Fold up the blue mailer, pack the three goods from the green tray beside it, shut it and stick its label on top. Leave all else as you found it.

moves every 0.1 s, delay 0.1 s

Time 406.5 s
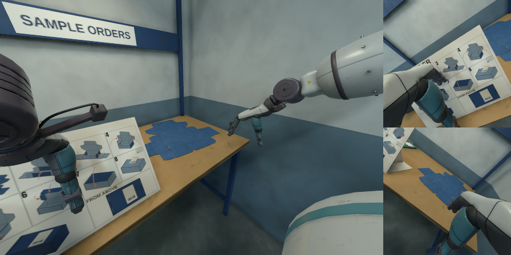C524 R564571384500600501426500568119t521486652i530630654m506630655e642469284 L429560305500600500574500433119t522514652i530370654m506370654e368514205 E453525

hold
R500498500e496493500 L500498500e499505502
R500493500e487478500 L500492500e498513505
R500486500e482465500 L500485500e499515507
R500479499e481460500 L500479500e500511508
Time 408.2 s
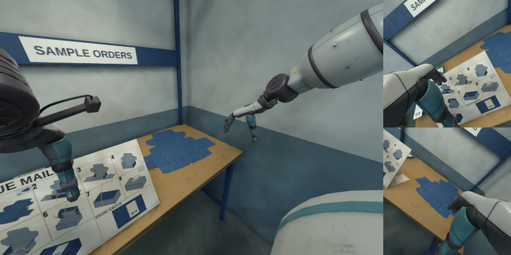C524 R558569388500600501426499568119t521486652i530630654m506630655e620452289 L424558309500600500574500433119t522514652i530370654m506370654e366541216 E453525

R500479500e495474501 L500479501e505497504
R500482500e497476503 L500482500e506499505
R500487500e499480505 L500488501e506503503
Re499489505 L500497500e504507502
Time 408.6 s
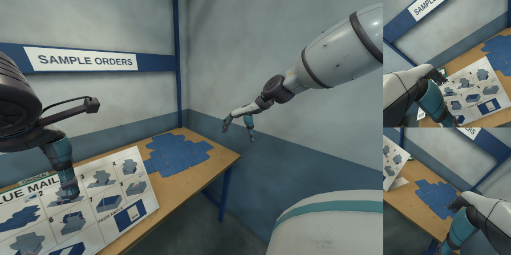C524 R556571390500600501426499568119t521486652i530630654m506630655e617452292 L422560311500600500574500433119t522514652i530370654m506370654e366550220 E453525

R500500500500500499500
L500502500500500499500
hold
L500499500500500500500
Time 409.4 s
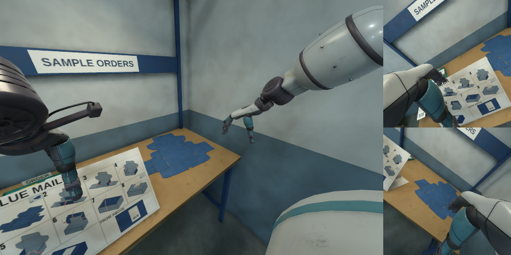C525 R563572388500600501429500571119t521486652i530630654m506630655e618451288 L426561315500600500571500430119t522514652i530370654m506370654e366553226 E455526

E608533
E630540
E636541
E625538
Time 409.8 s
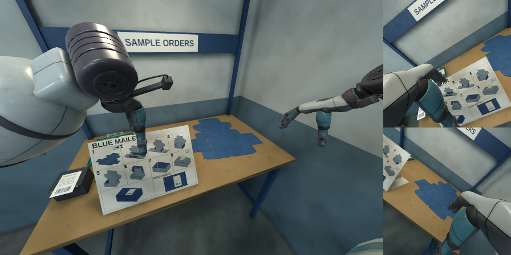C533 R630569343501600501470500595119t521486652i530630654m506630655e633448228 L475558341500600500531500405119t522514652i530370654m506370654e381549290 E483534

E598530
E561519
hold
hold
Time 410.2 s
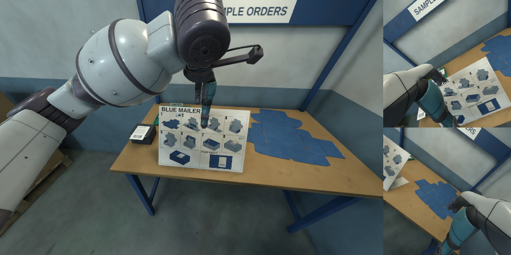C539 R661566295501600500503500600119t521486652i530630654m506630655e625446186 L513556345500600500498500400119t522514652i530370654m506370654e407547327 E502540

hold
hold
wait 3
R500500502
R499500505501500501500
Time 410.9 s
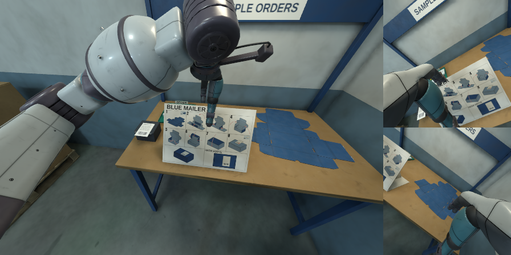C540 R661566293501600500504499600119t521486652i530630654m506630655e625446185 L515556345500600500496500400119t522514652i530370654m506370654e409547329 E503540

R497500509503499501500
R495499514505499500500
R493498519507499500500
R491497524509499500500
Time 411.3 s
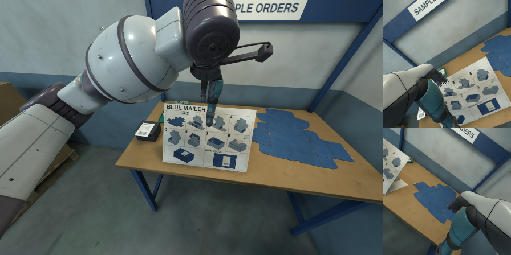C540 R659566299500600507503493600119t521486652i530630654m506630655e628449184 L515556345500600500496500400119t522514652i530370654m506370654e409547329 E503540

R490496527510499501500e517516495
R488495531511499501500e519518497
R487493534512499501500e521521496
R486492536513499501500e524526495
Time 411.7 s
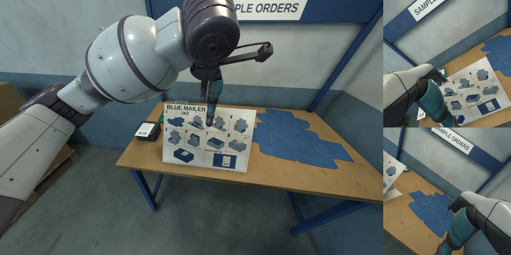C540 R655564312499598521502479598119t521486652i530630654m506630655e636456183 L515556345500600500496500400119t522514652i530370654m506370654e409547329 E503540

R485490536514500501500e526529496
R483487537514501501500
R482485537514502501500
R481484536513503501500
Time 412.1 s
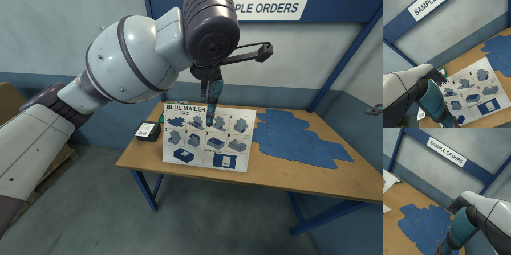C540 R648559328498592539503461592119t521486652i530630654m506630655e646467183 L515556345500600500496500400119t522514652i530370654m506370654e409547329 E503540

R481483534512503501500e528540501
R480482532511504502500e528542503
R479482529510504502500e528545505
R478482526508504502500e527546508
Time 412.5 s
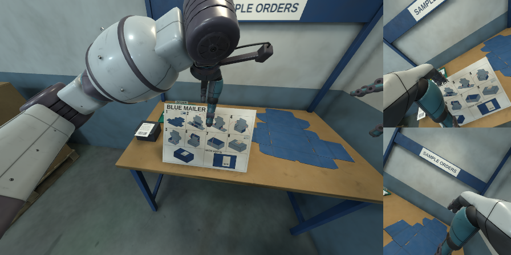C540 R640551342498585552509448585119t521486652i530630654m506630655e656482185 L515556345500600500496500400119t522514652i530370654m506370654e409547329 E503540

R477483523506503503500e525547511
R477485519503503503500e523547513
R477491515501503502500e521547516
R478497511498502501500e519546518
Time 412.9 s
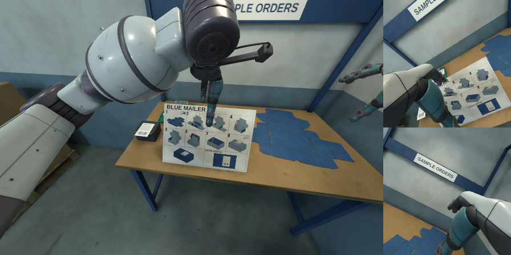C540 R630545350497583556515445582119t521486652i530630654m506630655e665500190 L515556345500600500496500400119t522514652i530370654m506370654e409547329 E503540

R479504508495501501500e517545521
R480510504493500500500e514542522
R479514501491498499500e511539524
R477516499489496499500e509538526
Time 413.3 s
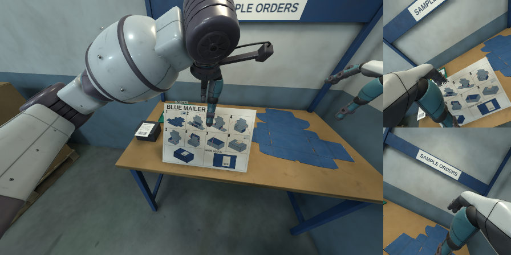C540 R622549351497588548515453587119t521486652i530630654m506630655e671518199 L515556345500600500496500400119t522514652i530370654m506370654e409547329 E503540

R474516497488495499500e507537529
R472515494488493498500e505534528
R471514492488491497500
R470512490489490497500
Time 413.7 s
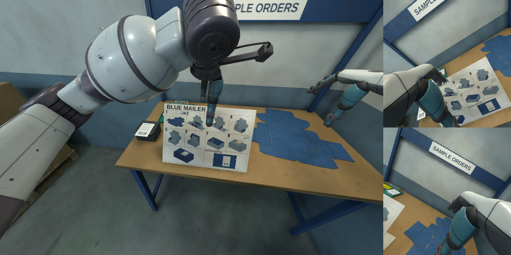C540 R611555348496595532506468594119t521486652i530630654m506630654e674531210 L515556345500600500496500400119t522514652i530370654m506370654e409547329 E503540

R471509489490490498500
R473507489490489498500
R475506489490489497500e499522527
R477505489491489497500e498517524
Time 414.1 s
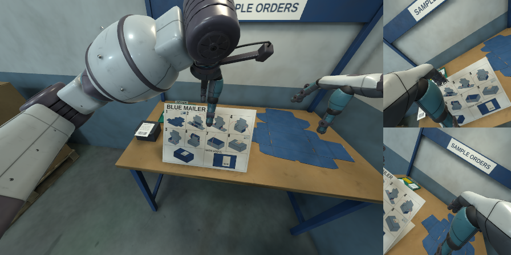C540 R599559343496598518490481598119t521486652i530630654m506630654e673542221 L515556345500600500496500400119t522514652i530370654m506370654e409547329 E503540

R479503489493490498500e498515519
R482503490494491498500
R486502491495492498500
R489500493496493499500
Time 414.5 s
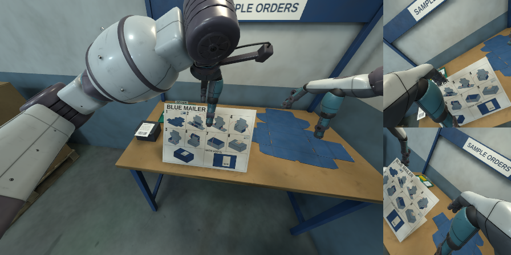C540 R592560339498599510477490597119t521486652i530630654m506630654e672547228 L515556345500600500496500400119t522514652i530370654m506370654e409547329 E503540

R493500495497495499500
R495501497498497500500
hold
hold
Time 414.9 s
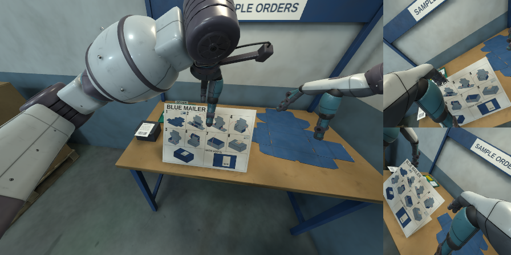C540 R590560337498600507472493596119t521486652i530630654m506630654e672549230 L515556345500600500496500400119t522514652i530370654m506370654e409547329 E503540

hold
R500500499 Le498496500
Le493484498
Le488471496
R500499500 Le486465495
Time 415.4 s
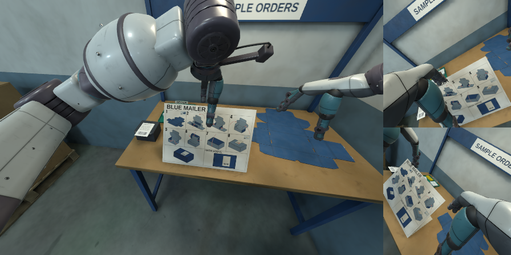C540 R590561337498600507472493596119t521486652i530630654m506630654e672548230 L515556345500600500496500400119t522514652i530370654m506370654e406541328 E503540

Le485465494
L500500500e488464493
Le488463492
Le490466492
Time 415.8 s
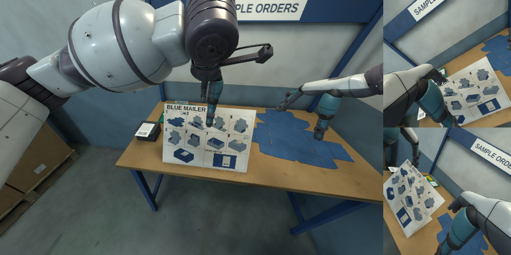C540 R590561337498600507472493596119t521486652i530630654m506630654e672549230 L515556345500600500496500400119t522514652i530370654m506370654e401526325 E503540

Le492468492
Le493465490
Le494464489
Le496466489
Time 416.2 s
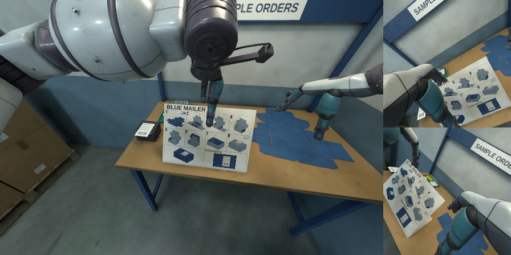C540 R590560337498600507472493596119t521486652i530630654m506630654e672549230 L515556345500600500496500400119t522514652i530370654m506370654e399512322 E503540

Le496466488
Le497465487
Le499467487
Le499476490
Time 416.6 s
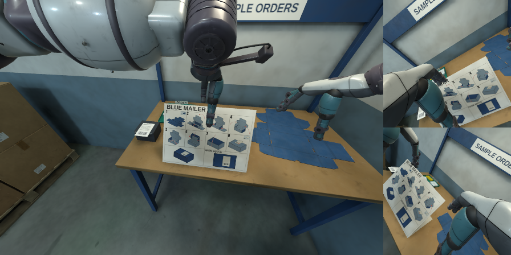C540 R590560337498600507472493596119t521486652i530630654m506630654e672549230 L515556345500600500496500400119t522514652i530370654m506370654e398498317 E503540

hold
hold
hold
B500500499
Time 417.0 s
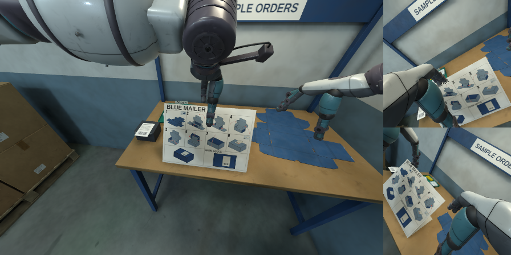C540 R590560337498600507472493596119t521486652i530630654m506630654e672549230 L515556345500600500496500400119t522514652i530370654m506370654e398495315 E503540

B504500493
B510500481
B518500466
B526500452
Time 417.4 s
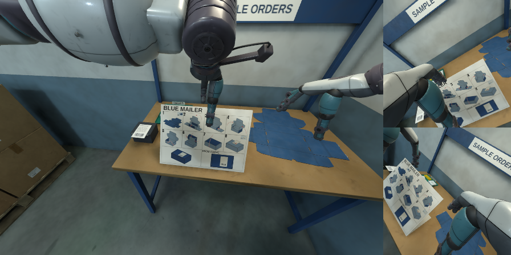C539 R590560337498600507472493596119t521486652i530630654m506630654e672549231 L515555345501600500496500400119t522514652i530370654m506370654e398496316 E503540

B533499441
B537499432
L501501501 B540499426
B542499422
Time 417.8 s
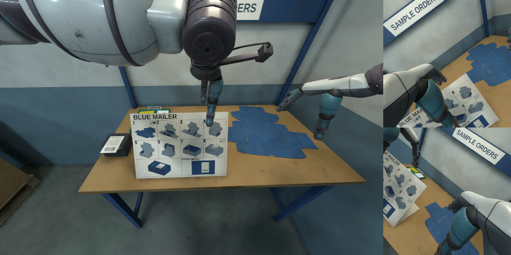C540 R590560337498600507472493596119t521486652i530630654m506630654e672549230 L515556345501600500496500400119t522514652i530370654m506370654e398495315 E503540

B542498422
B541498424
B538498429
B534499436
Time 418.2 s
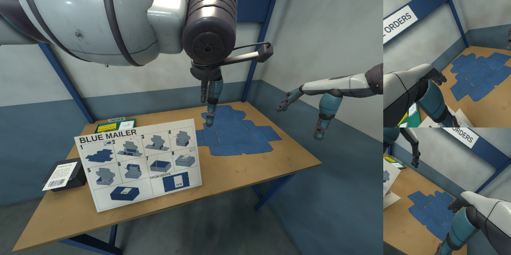C540 R590560337498600507472493596119t521486652i530630654m506630654e672548229 L515556345500600500496500400119t522514652i530370654m506370654e398495315 E503540

B529499446
B523500458
B515500472
B507500487
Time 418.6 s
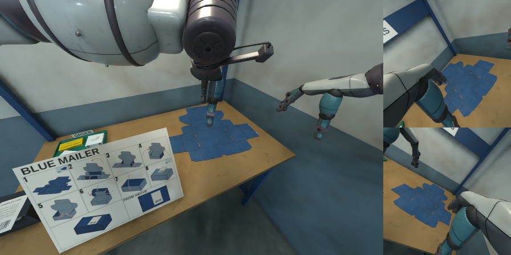C540 R590561337497600507472493596119t521486652i530630654m506630654e672548229 L515556345500600500496500400119t522514652i530370654m506370654e397495315 E503540

hold
hold
hold
hold
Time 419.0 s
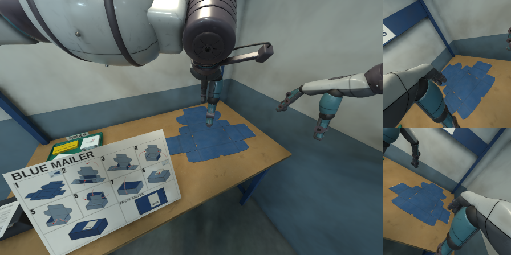C539 R590560337498600507472493596119t521486652i530630654m506630654e672549230 L515556345500600500496500400119t522514652i530370654m506370654e398496316 E503540

hold
hold
hold
hold
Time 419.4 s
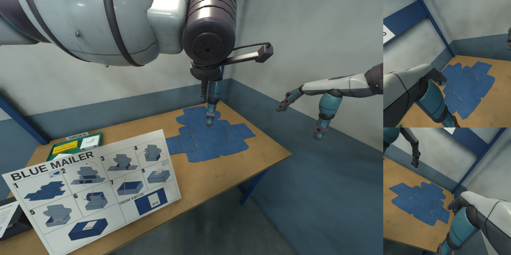C540 R590560337498600507472493596119t521486652i530630654m506630654e672549230 L515556345500600500496500400119t522514652i530370654m506370654e397495315 E503540

hold
Li499500500m500505500
Li497500500m500529496
Li494500500m501561476
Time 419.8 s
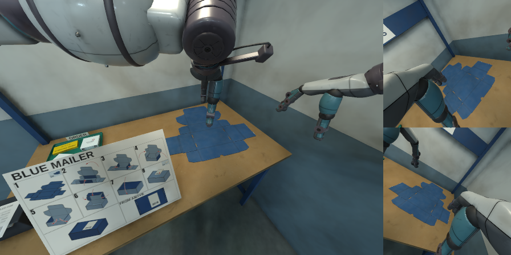C540 R590560337498600507472493596119t521486652i530630654m506630654e672549230 L515556345500600500496500400119t522514652i529370653m506379654e397495315 E503540

Li493500499m502563452
Lm502542448
Lm502517467
Lm501505488
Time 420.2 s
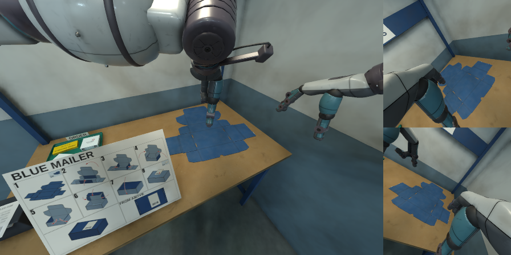C540 R590560337498600507472493596119t521486652i530630654m506630654e672549230 L515556345500600500496500400085t522514652i522374654m508444600e397495315 E503540

Lm500502493
hold
Ri499500500m500495500 Lm500500496
Ri497500500m500471496
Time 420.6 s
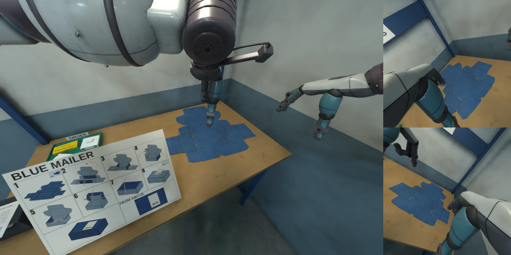C540 R590560337498600507472493596119t521486652i530630654m506629654e672549230 L515556345500600500496500400084t522514652i522374654m508446593e397495315 E503540

Ri494500499m501439476
Ri493500499m502437452
Rm502458448
Rm502483467
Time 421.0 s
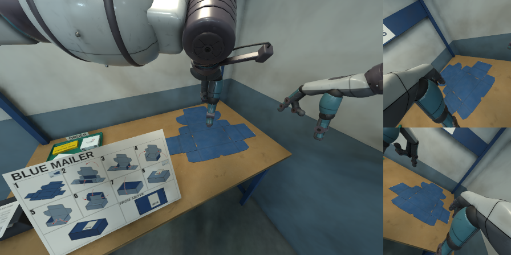C540 R590560337498600507472493596088t521486652i522629653m507560610e672549230 L515556345500600500496500400084t522514652i522374654m508445593e397495315 E503540

Rm501495488
Rm500498493
hold
Rm500500496
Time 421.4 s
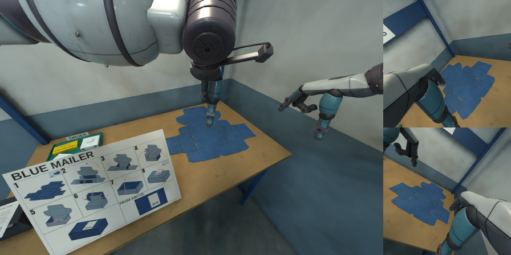C540 R590560337498600507472493596086t521486652i522629653m508555594e672549230 L515556345500600500496500400084t522514652i522374654m508445593e397495315 E503540

hold
R497504502t500503501i499489502 L502506507500501500500t500497501i499504501
R491512506t500507501i500486502 L504515518500504500500t500494501i500507500
R486519510t500510501i500485501 L506524528500506500500t500490501i500507500
R484522512t500511500i500488500 L507526533500507500500t500489500i500502499e502519508
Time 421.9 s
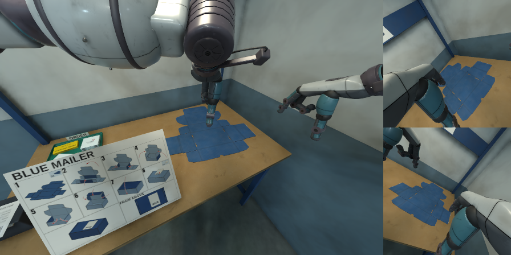C539 R587563338498600507472493596075t522491653i522618655m508555593e671552234 L516560350500600500493500400076t522509653i522381655m508445593e398500318 E503540

R485521512t500510500i500489500 L507527532500507499500t500495500i500502500e502518507
R485520510t500510500i500489496 L507526531501507499500t500495500i500503500
R485520509t500510500i501489490 L508525530501507499500t500496501i500505501
R485521509t500510499i502490485 L508525530501507499500t500489501i500510501m500500497
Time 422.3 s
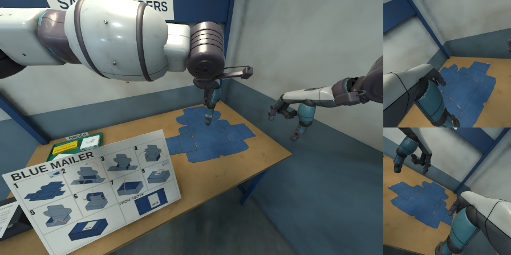C540 R581572343498600506472493596054t522504653i522602652m508555593e668559241 L518571362500600500483500401065t522501653i522385655m508445593e399508321 E503540

R485521510t500510494i502491485 L508526531501506499500t500499500i500501500m500501500e504519507
R485520511t501512486i501497492 L507527532501506499500t500494500i500506500m500500498e504516506
R485520510t502511482i501498496 L507526532501507499500t500504499i500495499m500500501
R485520510t501505490 L507525531501507499500
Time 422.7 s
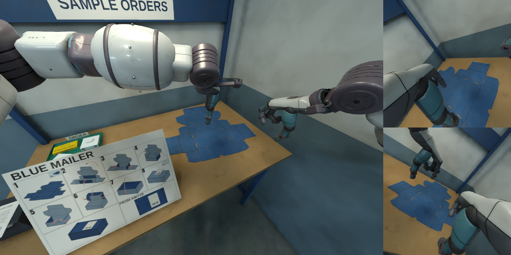C540 R575580347498600507472493596034t523519644i524592636m508555593e665566247 L521581375500600500474500403056t522494654i522391655m508446592e402515324 E503540

R485521510t501504493 L507526530501507499500
R485520511t500501501i500499499 L508525531501507499500m500500501e510518507
R485520510t501505499i501495498m500500497 L508526532501507499500e512516507
R485521510t500501498i500499500m500499500 L508525532501506499500
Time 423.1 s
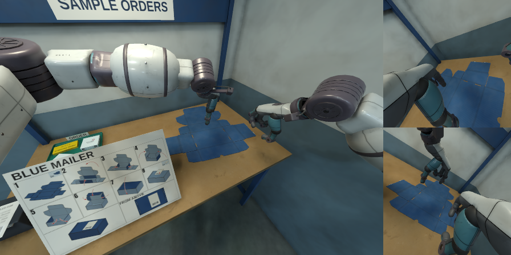C540 R569589351498600506472493596028t524524636i525591635m508555593e661573253 L524592388500600500465500406062t522498653i522386655m508446593e406522327 E503540

R485521510t500501499i500498500m500499500 L507526531501506499500
R485521510t500499498i500503501m500500501 L507525531502507499500
R485520510 L507526531502507499500e513519506
R485520510 L508526531501507499500e516516506
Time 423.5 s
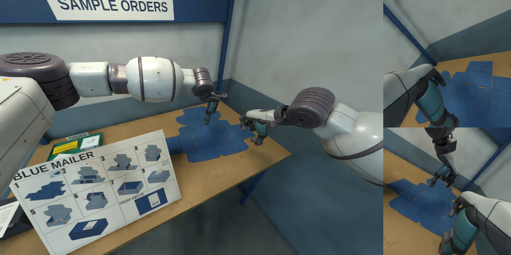C540 R563598355498600506472493596026t524525634i525590635m508554592e656581258 L527603400500600501456501410062t522498653i522386655m508446593e411531330 E503540

R485520510 L508525531501506499500
R486520510 L508525532501506499500
R485521510 L507527529501506500500
R485520510 L506528526501506500500
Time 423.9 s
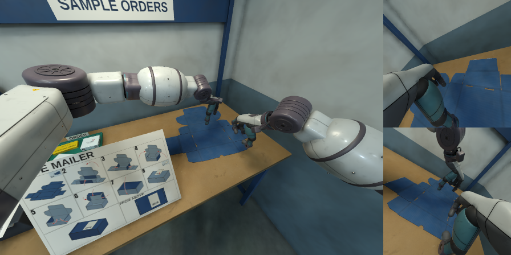C540 R557606360498600506472493596027t524525633i525591635m508554593e651587263 L530614413501600500448501415062t522498653i522386655m508446593e419538332 E503540

R486521509 L505530519501504499500e515519503
R487522508 L503532512501502499500e511518502
R488522507e491511505 L501531506e507517501
R490524506 L501528501e504516500
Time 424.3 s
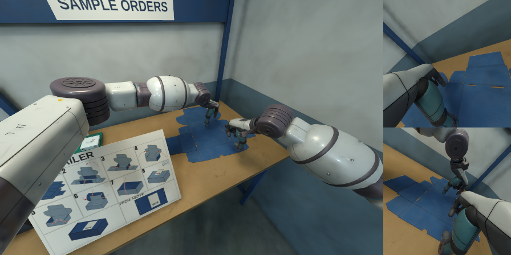C540 R551614363498600506472493596027t524525633i525591635m508554593e646592266 L531626420501600501443501418062t522498653i522386655m508446593e425546333 E503540

R493525505 L500522500e503512500
R496527503 L500517499
R499527502 L500511501
R499527500 L500511500
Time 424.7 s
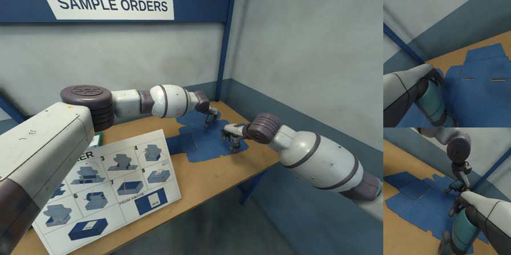C540 R548625365498600506472493596027t524525633i525591635m508554593e644597265 L531634420501600501444502417062t522498653i522386655m508446593e426550333 E503540

R499521499 L500510500
R500511500
Lt500500501
L499508500
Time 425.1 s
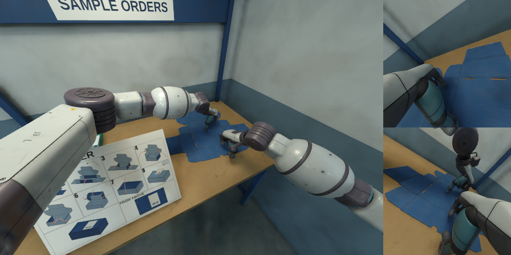C539 R548632365498600507472493596027t524525633i525591635m508554593e644599263 L531636420500600500444501417062t521498653i522386655m508446593e427551334 E503540

hold
hold
hold
R499500502
hold
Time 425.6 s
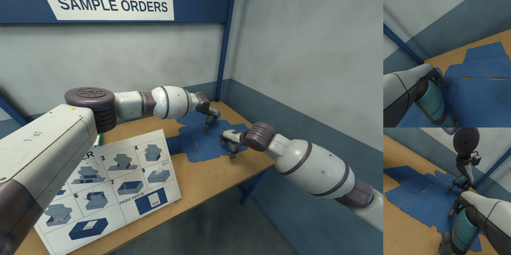C539 R548632365498600507472493596027t524525633i525591635m508554593e644599263 L531636420500600500444500417062t521498654i522385655m508446593e427551334 E503540

Lt500501499
Li499501500
hold
R501503501 L499508500
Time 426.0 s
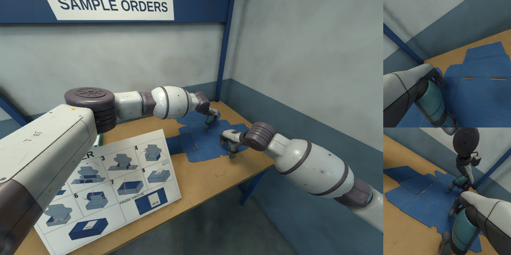C539 R548632366498600507472493596027t524525633i525591635m508554593e644599264 L531636420500600500444500417062t521498653i521386654m508446593e427551334 E503540

R501513500 L499511500
R501522499500499499500 L499514500
R500524499 L499515500
R500520501 Lt500500501
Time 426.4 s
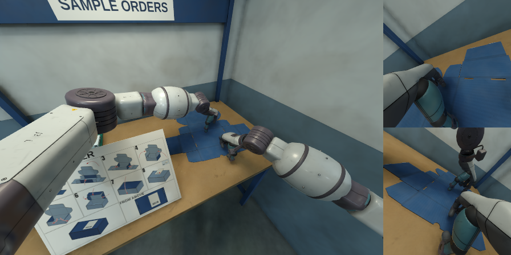C539 R549638365499600507471493595027t524525633i525591635m508554593e643602262 L532636421500600500444500417063t521499653i521386654m508446593e427551334 E503540

R499513506 Li501500500
R498507510i499500501e496500506 Lt501499501
R497507514 L499515499
R497507514 L499515499i501501501
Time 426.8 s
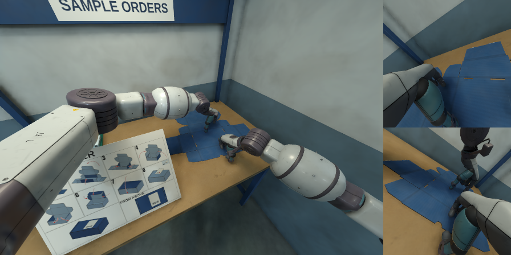C539 R548640368499600507471493595026t524525633i525589634m508554593e642602264 L532636421500600500444500417062t520497653i521385654m508446593e428551334 E503540

R498507509t500500501i499503502 L499515499
R499507507 Lt503502501
R500504507501500501500i499504502 Lt503503500i501502500
R500501506502500501500t500502500 Lt504502500i501500500
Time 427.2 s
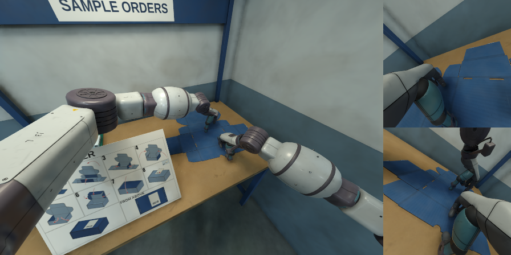C539 R547640369498600507471493595029t524523634i525590635m508554593e641602265 L532636421500600500444500417060t519496654i521385655m508446593e428551335 E503540

R500497506505500502500t500503500 Lt503496500i501505501m500500499
R499493505509501503500t500502500 Lt503490500i501510501m500501496
R500490505513501504500t500507498i501495499m500500498 Lt502489501i500511501
R500489505514500504500t500512496i501491497m500499496 Lt502491501i500509501m500500496
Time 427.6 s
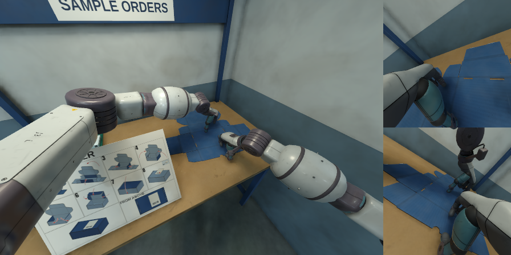C539 R547637370495598518472482594032t524521636i524592636m508555592e643603260 L532636420500600500443500418059t520496653i522387655m508446590e427551334 E503540

R500493505510500503500t501516495i502488496 Lt502494501i500505501m500500496
Rt500504498i500503500m500500502 Lt502497500i500501500m500500496
Lt502499500i500499499m500500496
Rt499492501 Lt502500500i500498499m500499497
